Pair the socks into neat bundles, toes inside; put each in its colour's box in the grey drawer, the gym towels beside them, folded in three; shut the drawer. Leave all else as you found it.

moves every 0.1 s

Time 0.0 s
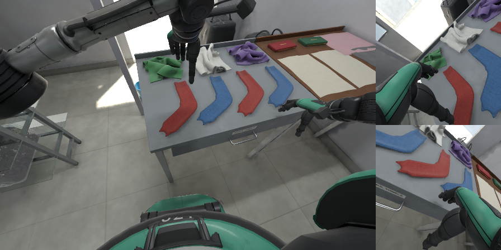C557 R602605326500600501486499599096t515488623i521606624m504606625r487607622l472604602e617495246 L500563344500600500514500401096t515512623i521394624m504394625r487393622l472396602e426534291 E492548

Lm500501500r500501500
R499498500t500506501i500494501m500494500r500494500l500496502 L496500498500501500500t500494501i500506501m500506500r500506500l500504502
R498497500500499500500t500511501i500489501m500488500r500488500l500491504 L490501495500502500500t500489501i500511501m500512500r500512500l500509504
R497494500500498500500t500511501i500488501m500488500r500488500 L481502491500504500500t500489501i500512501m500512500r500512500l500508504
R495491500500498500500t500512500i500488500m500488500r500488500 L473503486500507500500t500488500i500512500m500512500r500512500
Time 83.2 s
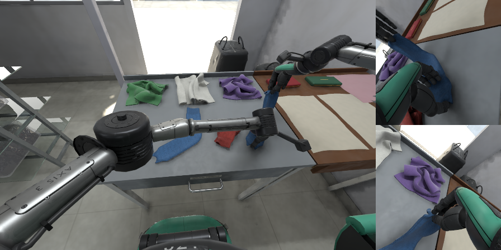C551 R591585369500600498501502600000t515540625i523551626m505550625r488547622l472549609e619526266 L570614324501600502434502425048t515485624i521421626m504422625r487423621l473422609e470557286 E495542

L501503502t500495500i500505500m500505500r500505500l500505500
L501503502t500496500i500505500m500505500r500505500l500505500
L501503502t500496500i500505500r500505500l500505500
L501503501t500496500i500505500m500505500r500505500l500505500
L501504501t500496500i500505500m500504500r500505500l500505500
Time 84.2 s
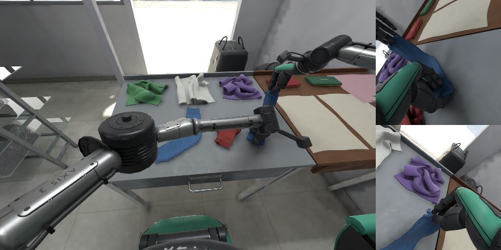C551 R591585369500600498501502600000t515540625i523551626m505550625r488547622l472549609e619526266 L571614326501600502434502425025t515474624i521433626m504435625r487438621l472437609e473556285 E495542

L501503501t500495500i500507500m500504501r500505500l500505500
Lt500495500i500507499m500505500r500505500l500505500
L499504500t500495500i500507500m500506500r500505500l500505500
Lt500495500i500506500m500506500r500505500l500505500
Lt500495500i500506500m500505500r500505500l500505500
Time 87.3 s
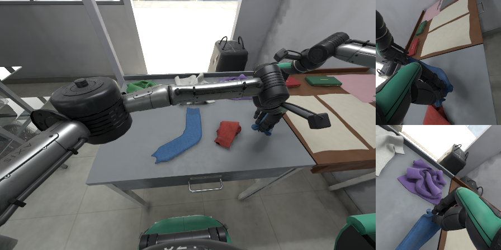C551 R587583369500600498501502600000t515540625i523551626m505550625r488547622l472549609e618526267 L564587320502600501419502442000t516462625i525449626m504450626r487453622l472451609e460543293 E495542

R495497499 L494488496500504500500e492485503
R496498499 L496491496e495491502
R497498500 L497494498500501500500i494514494
hold
hold
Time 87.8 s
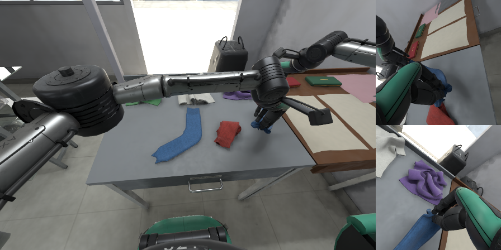C551 R586583369500600498501502600000t515540625i523551626m505550625r488547622l472549609e618525267 L562584319502600501417502445000t514461625i520447626m504450626r487453622l472451609e457539294 E495542

Li499516494
hold
hold
hold
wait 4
R495500498 L495500498
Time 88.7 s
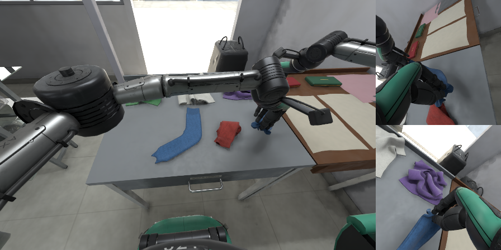C551 R586583369500600498501502600000t515540625i523551626m505550625r488547622l472549609e618525267 L562584319502600501417502445000t515462625i525449626m504450626r487453622l472451609e457539294 E495542

R489500497 L489500497
R481499496 L481499496
R475499495e497494505 L474499496
R469500494 L469500494
R466499493 L466500493
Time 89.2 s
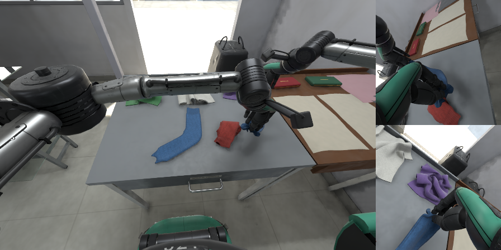C551 R575582367500600498501502600000t515540625i523551626m505550625r488547622l472549609e617524269 L551584316502600501417502445000t515462625i525449626m504450626r487453622l472451609e446539295 E495542

R464500492 L464499493499501501500
R464500492 L464500493e465498497
R464500492 L464500493e465498495
R464500493 L464500493e465499493
R465500493 L464499493e465500491
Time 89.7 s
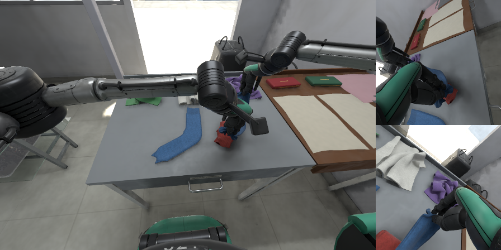C551 R556582363500600498501502600000t515540625i523551626m505550625r488547622l472549609e612522275 L532584313502600501416502445000t515462625i525449626m504450626r487453622l472451609e426539292 E495542

R465500492 L465500493e466500489
R465499492 L465500493e466500487
R464499492 L465500493e466499485
R464501493 L464501493
R465502493e481493516 L464503493
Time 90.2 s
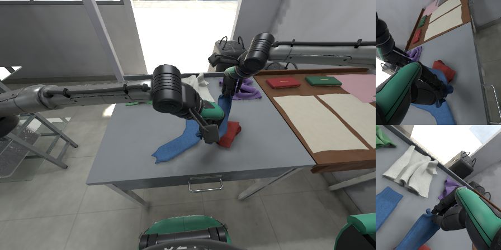C551 R537583359500600498501502600000t515540625i523551626m505550625r488547622l472549609e604519284 L513584309502600501416502445000t515462625i525449626m504450626r487453622l472451609e408540285 E495542

R466508493 L466508493
R468512493 L468512493
R473514493 L473514494
R478513495 L478514495
R484510497 L484510497
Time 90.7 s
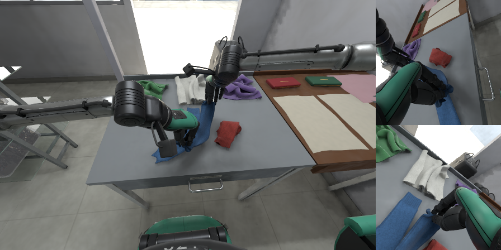C551 R521589356500600498501502600000t515540625i523551626m505550625r488547622l472549609e594519291 L498590305501600501416502445000t515462625i525449626m504450626r487453622l472451609e394542274 E495542

R489507497 L489506498
L495503498
R499501499 L499501499
hold
hold
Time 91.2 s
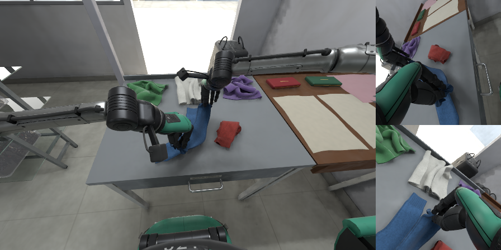C551 R518591355500600498500502600000t515540625i523551626m505550625r488547622l472549609e592520293 L494592305501600500416501445000t515462626i525449626m504450626r487453622l472451609e391543271 E495542

hold
hold
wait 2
R500501501 L500502500
R500504501 L500505500
R499508502 L499508501
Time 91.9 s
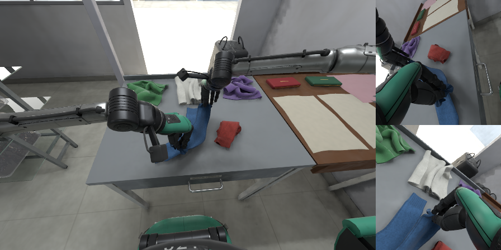C551 R518591355500600498500502600000t515540625i523551626m505550625r488547622l472549609e592520293 L494593305501600500416501445000t515462626i525449626m504450626r487453622l472451609e391543271 E495542

R499510503e495501503 L499510501
R498511503 L497512502501500499500
R496511504 L496513502
R494512504 L493512503
R491511504 L491510504
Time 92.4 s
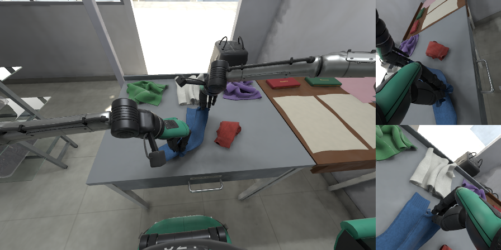C551 R517598357500600498500502600000t515540625i523551626m505550625r488547622l472549609e589523295 L493599306502600501416502445000t515462625i525449626m504450626r487453622l472451609e390546269 E495542

R489509504 L489509505
R489508504 L489509505e494498494
R489508504 L489509504
R489509504 L489508504
R489509504 L489509504
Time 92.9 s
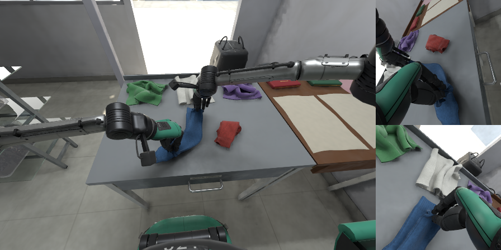C551 R511603360500600498500502600000t515540625i523551626m505550625r488547622l472549609e583526298 L487604308502600501416502445000t515462625i525449626m504450626r487453622l472451609e387546265 E495542

R490510504 L490510504
R492509503501500500500 L492510503
R495509502 L495509502
R497507501 L497507502
R498504501e494499502 L498504501
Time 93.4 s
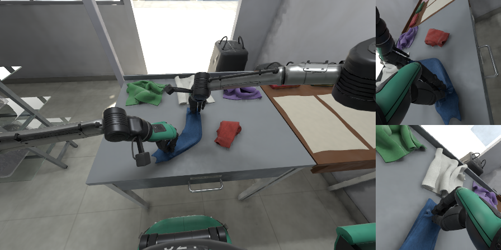C551 R507608361500600498500502600000t515540625i523551626m505550625r488547622l472549609e578529300 L483609310502600501416502445000t515462625i525449626m504450626r487453622l472451609e386547263 E495542

hold
hold
hold
L500500500
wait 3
R501499501t502519492i497490496m500497498r499503500l499502500 L499499499t502477491i495511496m500505498r500497500l499498500
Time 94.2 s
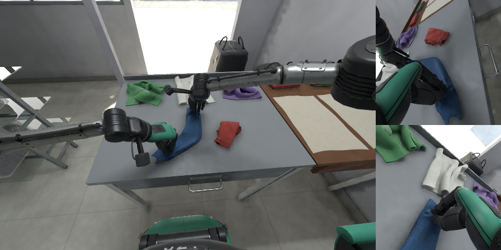C551 R507608361500600499500501600000t515540625i523551626m505550625r488547622l472549609e578528301 L483609310502600501416502445000t515462626i525449626m504450626r487453622l472451609e386547263 E495542

R501499502t501503497i499504499m499509500r499512501l498511501 L498499498t501494497i497499500m500492500r500491500l497489502
R500499503t500484500i500518501m499517500r499523502l499522501 L497499498t500514499i499480501m500484500r498473502l499475501
R499499503t501477500i500519499m500520500r500522500l500524500 L497499498t501521499i499476499m500479500r499474500l501474500
R500499503t501476501i499522499m500517500r501514499 L496499498t501523499i498476497m500484499r501482499
R500498503t500488500i499512499m500511500r501509498l501509499 L497498498t500513500i499488498m500488500r502492499
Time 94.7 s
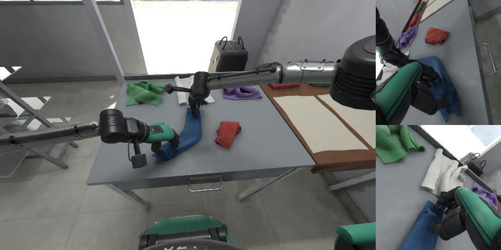C551 R507608363500600499500501600040t515518624i521573625m504573625r487571622l471575610e577528301 L481609309502600501416502445040t515481624i521424625m504429625r487426622l472423610e385547261 E495542

R500497503r500507499l501505499 L497498498t500504500i500497500r501497500l501497499
R500497503 L497497497
R501497502l501502500 L497497497
R500497502 L497497498
R500496503 L497496498
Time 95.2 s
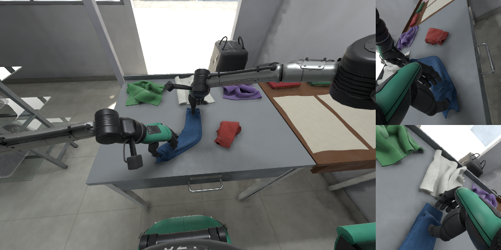C551 R507606364500600499500501600045t515517624i521576625m504576625r487577621l472579609e577528301 L480608308502600501416502445044t515483624i521424626m504424626r487423622l473421609e383546259 E495542

R500496503 L497496498
R500496503 L497496498
R500496503 L497496498
L498497499
hold
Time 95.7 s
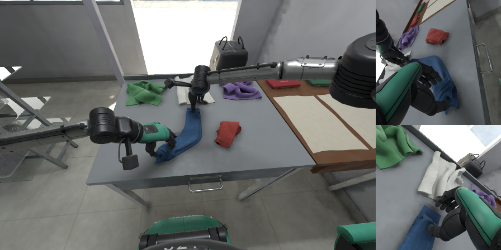C551 R507605366500600499501501600045t515517624i521576625m504576625r487577621l472579609e577527301 L478606307502600501416502445044t515483624i521424626m504424626r487423622l473421609e382545258 E495542

hold
R502497500 L499500499t500502500i500498500m500498500r500498500l500498500
R505493500 L497501499t500503500i500497500m500497500r500497500l500497500
R509489501 L495502498
R512487502501499500500 L494503498501500499500
R517487502 L495504499
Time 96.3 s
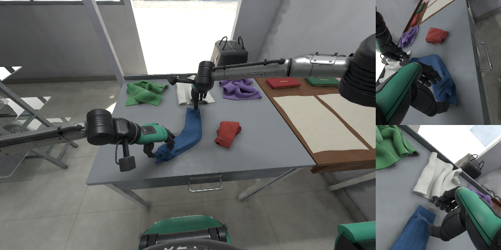C551 R510601366500600499500501600045t515517624i521576625m504576625r487577621l472579609e580526300 L476607307503600502416503445050t515486624i521421626m504421626r487421622l473418609e381545256 E495542

R521489503 L497505499
R524492504e518494491 L499505500
R525494503500500500500e517494491 L500506500
R525495503 L500506500
R525497503 L500505499
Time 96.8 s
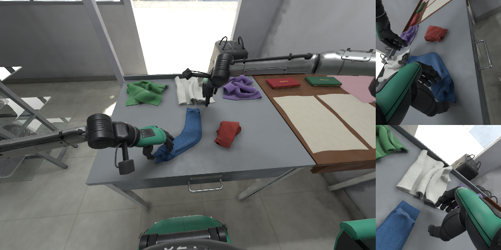C551 R523597368500600500500500600045t515517624i521576625m504576625r487577621l472579609e589523295 L476610307503600502416503445050t515486624i521421626m504421626r487421622l473418609e381546255 E495542

R525497504 L500504500
R525497504 L500504500
R523498503 L500504500
R519499502 L500504500
R513499502
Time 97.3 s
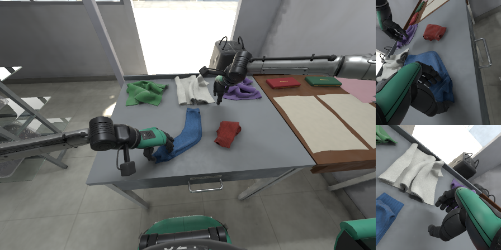C551 R535596370500600500499500600045t515517624i521576625m504576625r487577621l472579609e597524290 L475612307503600502416504446050t515486624i521421626m504421626r487421622l473418609e381547255 E495542

R509500501e504498497 L500501500
R505500501e501497499
hold
hold
L500500499
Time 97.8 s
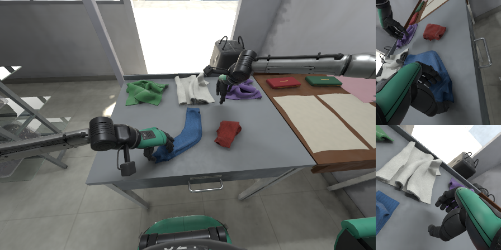C551 R537595370500600500499500600045t515517624i521576625m504576625r487577621l472579609e598523289 L476612307503600502416504446050t515486624i521421626m504421626r487421622l473418609e381547255 E495542

hold
L500501500
L500503500
L500504500
L500503500
